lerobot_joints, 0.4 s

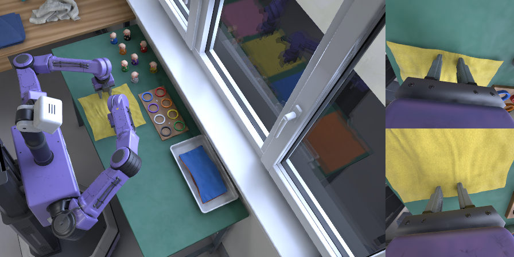R joints 114 -19 68 74 98 82 -33, 379 189 754, 0 0 -100, 100 5 0, 37. L joints 144 103 38 127 -56 -121 -17, 366 397 754, 0 0 -100, 100 5 0, 37. Torso joints 554. Base. Camera 167 -734 2410, 28 42 -86, 92 -38 11
{"right_j1.pos": 113.5, "right_j2.pos": -19.4, "right_j3.pos": 67.5, "right_j4.pos": 74.2, "right_j5.pos": 98.2, "right_j6.pos": 82.1, "right_j7.pos": -33.5, "right_grip.pos": 39, "left_j1.pos": 144.3, "left_j2.pos": 102.7, "left_j3.pos": 38.5, "left_j4.pos": 127.3, "left_j5.pos": -55.6, "left_j6.pos": -121.1, "left_j7.pos": -16.7, "left_grip.pos": 39, "t1.pos": 554.5, "forward.pos": 0.0, "left.pos": 0.0, "turn_left.pos": 0.0}

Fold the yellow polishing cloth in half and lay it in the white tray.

{"right_j1.pos": 113.2, "right_j2.pos": -19.5, "right_j3.pos": 67.3, "right_j4.pos": 74.2, "right_j5.pos": 98.1, "right_j6.pos": 81.8, "right_j7.pos": -33.3, "right_grip.pos": 32, "left_j1.pos": 144.4, "left_j2.pos": 102.7, "left_j3.pos": 37.9, "left_j4.pos": 126.9, "left_j5.pos": -56.1, "left_j6.pos": -120.3, "left_j7.pos": -17.5, "left_grip.pos": 32, "t1.pos": 554.0, "forward.pos": 0.0, "left.pos": 0.0, "turn_left.pos": 0.0}
